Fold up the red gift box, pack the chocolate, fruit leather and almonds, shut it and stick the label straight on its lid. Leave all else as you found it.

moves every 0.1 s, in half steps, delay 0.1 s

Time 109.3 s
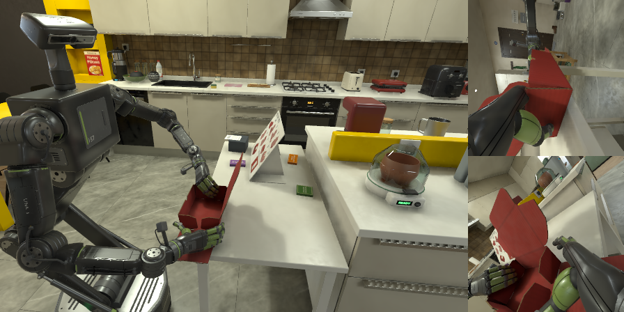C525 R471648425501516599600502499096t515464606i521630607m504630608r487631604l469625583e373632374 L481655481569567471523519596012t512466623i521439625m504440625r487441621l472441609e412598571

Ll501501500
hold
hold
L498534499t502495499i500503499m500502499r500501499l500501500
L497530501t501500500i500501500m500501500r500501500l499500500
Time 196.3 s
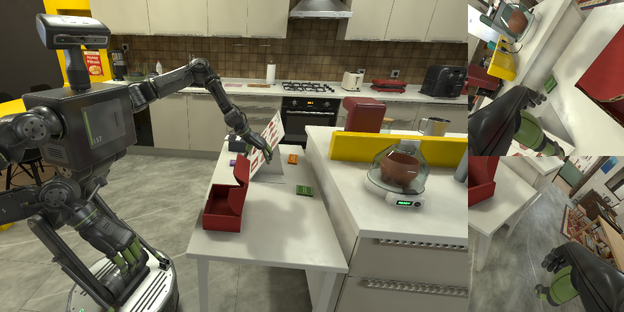C525 R431626362500600501598500482033t515523624i521571625m504571625r488572621l473574609e335583339 L528621500506597525403500525093t515507625i521399626m504399625r487399622l473402606e463533547

L475498552500490500500 B505504475
L476500551502490501500 B505504475
L476498551502490501500 B505505475
L476498551500490500500 B505504476
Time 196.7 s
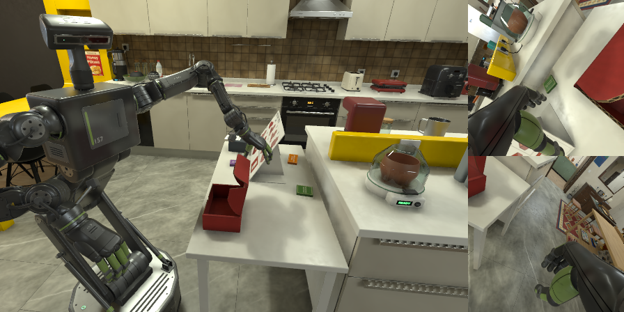C525 R426626358500600500597500475033t515523624i521571625m504571625r488572621l473574609e330583342 L528621500506597525403500525093t515507625i521399626m504399625r487399622l473402606e466536551

L475498552500490500500 B505504476
L476498551500490500500 B505504476
L477498547500492500500 B504505476
L477498547500492500500 B504504477
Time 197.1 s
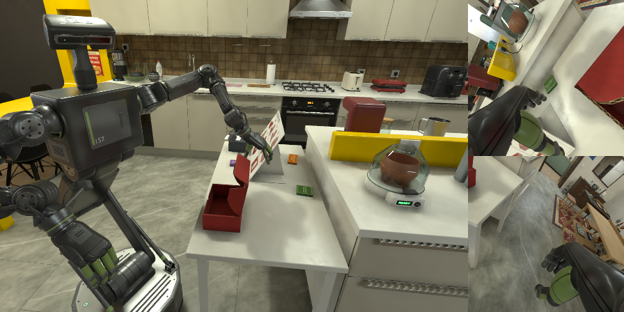C525 R421626355500600501595500468033t515523624i521571625m504571625r488572621l473574609e324583346 L528621500506597525403500525093t515507625i521399626m504399625r487399622l473402606e470540555

L477498547500492500500 B504504478
L476498544502492501500 B505504479
L479498543502492501500 B504504479
L481498540500492500500 B504503480
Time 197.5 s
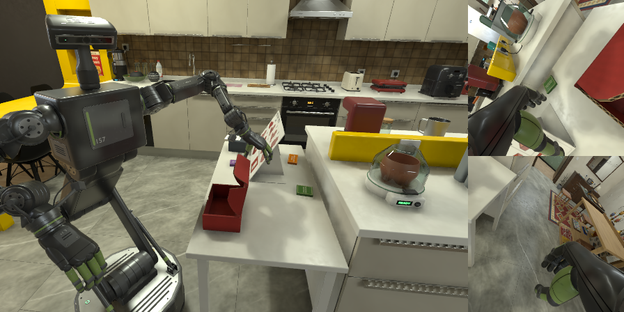C525 R416626353500600500593500462033t515523624i521571625m504571625r488572621l473574609e318583350 L528621500506597525403500526093t515507625i521399626m504399625r487399622l473402606e472546560

L481498540500492500500 B504503481
L481498538500492500500 B504503482
L483498534500492500500 B503503483
L484498532500494500500 B503503484
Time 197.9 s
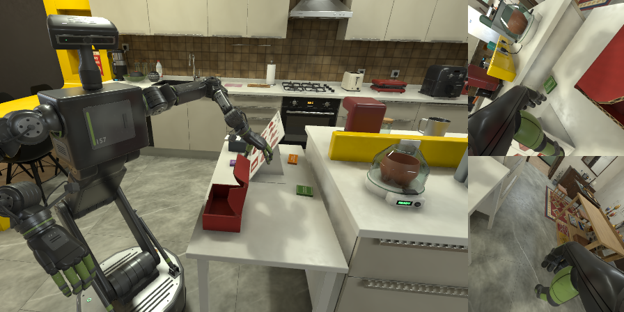C525 R411626351500600501590500456033t515523624i521571625m504571625r488572621l473574609e312583354 L528621500506597525403500525093t515507625i521399626m504399625r487399622l473402606e473556563

L485498530500494500500 B503503485
L485498529500494500500 B503503486
L487498525502496501500 B503502487
L488498523502496501500 B502502489
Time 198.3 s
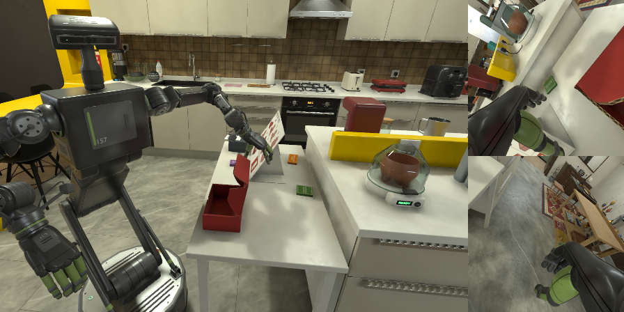C525 R407626349500600500588500452033t515523624i521571625m504571625r488572621l473574609e309583357 L528621500506597525403500525093t515507625i521399626m504399625r487399622l473402606e473563564

L489498519500496500500 B502502490
L490498518500496500500 B502502491
L493500516 B501501492
L495500511500498500500 B501501494
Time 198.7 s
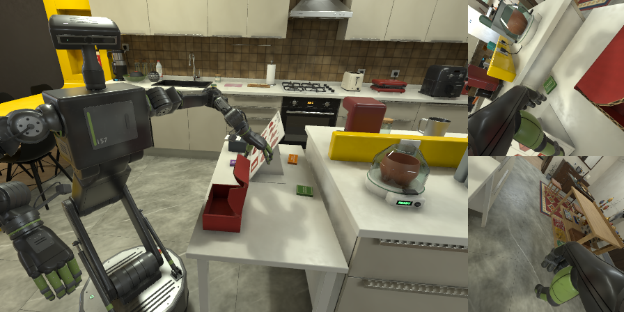C525 R405626349500600500587500450033t515523624i521571625m504571625r488572621l473574609e308583359 L528621500506597525403499526093t515507625i521399626m504399625r487399622l473402606e473567565

L494498508 B501501496
L495496507 B501500497
L498498504
hold
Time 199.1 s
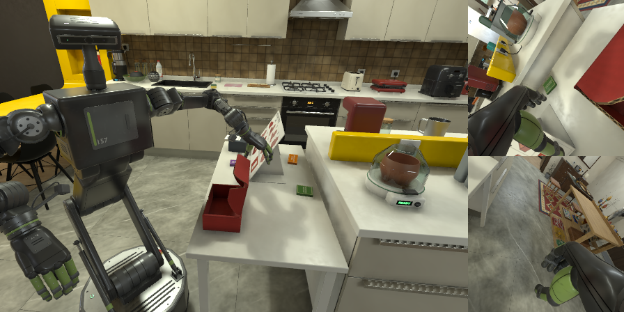C525 R404626348500600500586500449033t515523624i521571625m504571625r488572621l473574609e307583360 L528621500506597525403500526093t515507625i521399626m504399625r487399622l473402606e473570565

L498498499500498500500
hold
hold
L522502499
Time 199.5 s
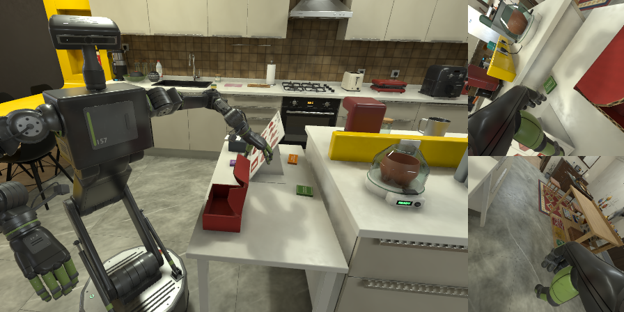C525 R404626348500600500586500449033t515523624i521571625m504571625r488572621l473574609e307583360 L528621499506597525403499525093t515507625i521399626m504399625r487399622l473402606e473569565

L545506496
L568510495
L580514491
Re502500501 L585522491e543460456
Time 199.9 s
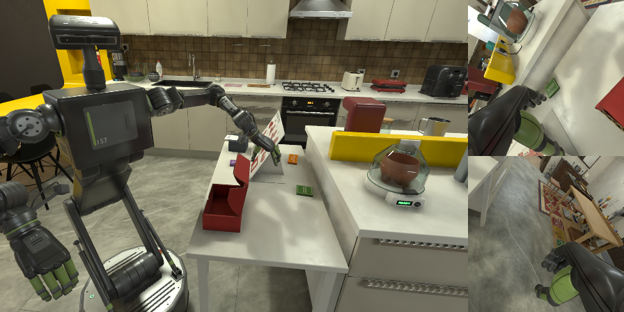C525 R404626348500600500586500449033t515523624i521571625m504571625r488572621l473574609e307583360 L539623499506597525403499525093t515507625i521399626m504399625r487399622l473402606e477564561

L580530491499500497500e542478455
Re500500500 L585540489e543494447
L584540488e541502446
L578538491498500499500e539508445
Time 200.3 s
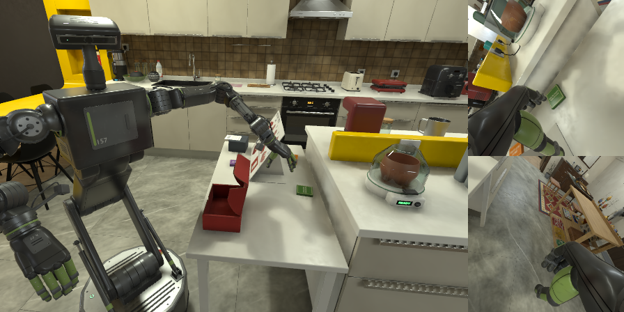C525 R404626348500600500586500449033t515523624i521571625m504571625r488572621l473574609e307583360 L557630497506597525403499525093t515507625i521399626m504399625r487399622l473402606e487558551

L578534492e535506441
L566528494
L550520496
L527508499
